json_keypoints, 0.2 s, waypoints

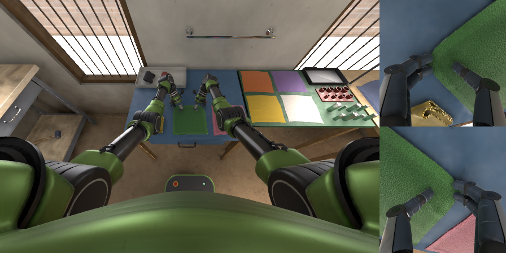R 660 -76 778, 2 -2 -100, 67 -74 3, 33, tips 0 -25 144, 12 26 146, -12 26 146. L 656 97 778, 2 2 -100, -64 -77 -3, 34, tips 0 26 144, 12 -26 146, -12 -25 145. Base. Head 0 63. Camera 97 0 1575, 45 0 -89, 0 -100 0
{"right": {"points": [657.5, -73.5, 898.0, 642.1, -55.9, 777.3, 678.1, -95.4, 778.8], "thumb": [0.0, -24.9, 144.1], "index": [11.5, 25.6, 145.8], "middle": [-11.5, 25.7, 145.8]}, "left": {"points": [653.2, 94.4, 898.4, 638.2, 76.7, 777.6, 672.9, 118.1, 779.3], "thumb": [0.0, 25.8, 144.1], "index": [11.5, -25.7, 145.6], "middle": [-11.5, -24.9, 145.5]}, "base": [0.0, 0.0, 0.000], "head": [0.001, 1.101]}

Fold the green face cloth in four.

{"right": {"points": [655.2, -71.4, 895.7, 646.1, -61.1, 775.2, 669.8, -87.1, 776.3], "thumb": [0.0, -13.8, 141.1], "index": [11.5, 17.0, 143.7], "middle": [-11.5, 17.1, 143.7]}, "left": {"points": [650.7, 91.6, 896.1, 641.7, 81.3, 775.5, 664.5, 108.5, 776.8], "thumb": [0.0, 14.6, 141.7], "index": [11.5, -17.0, 144.1], "middle": [-11.5, -16.4, 144.0]}, "base": [0.1, 0.0, 0.000], "head": [0.003, 1.100]}
